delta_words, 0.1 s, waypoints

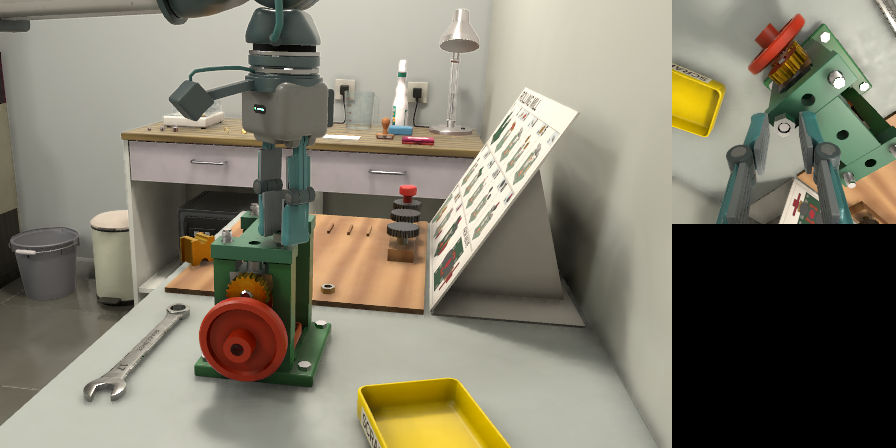R -46 169 578, 0 100 0, -64 0 77, 25. Base. Camera 336, 1 28 96, 100 -3 0

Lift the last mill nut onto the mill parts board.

R down 1 tipaway 0 close 25 B500500500
